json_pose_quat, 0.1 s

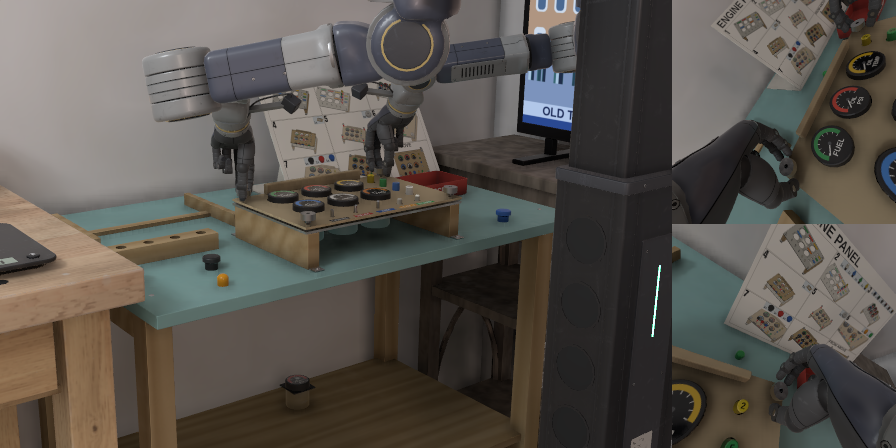R 577 -158 93, -1 0 -100, 97 -26 -1, 32, tips 15 23 124, 24 70 125, 7 70 125, -10 40 65, -21 39 60. L 577 164 92, 0 1 -100, -83 55 1, 32, tips 15 -23 124, 24 -70 126, 7 -71 126, -10 -40 66, -21 -39 59. Base. Camera -844 1020 500, 77 -58 -27, -60 -80 1
{"right": {"position": [0.577, -0.158, 0.093], "rotation": [0.000, -0.794, -0.608, 0.004], "gripper": 0.032, "thumb": [0.015, 0.023, 0.124], "index": [0.024, 0.070, 0.125], "middle": [0.007, 0.070, 0.125], "ring": [-0.010, 0.040, 0.065], "little": [-0.021, 0.039, 0.060]}, "left": {"position": [0.577, 0.164, 0.092], "rotation": [0.000, 0.474, -0.880, -0.004], "gripper": 0.032, "thumb": [0.015, -0.023, 0.124], "index": [0.024, -0.070, 0.126], "middle": [0.007, -0.071, 0.126], "ring": [-0.010, -0.040, 0.066], "little": [-0.021, -0.039, 0.059]}, "base": [0.000, 0.000, 0.000]}

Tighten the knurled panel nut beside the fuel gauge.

{"right": {"rotation": [0.000, -0.692, -0.722, 0.000], "thumb": [0.015, 0.022, 0.124], "ring": [-0.010, 0.040, 0.066]}, "left": {"position": [0.577, 0.163, 0.091], "rotation": [0.001, 0.606, -0.795, -0.004], "little": [-0.021, -0.039, 0.058]}}
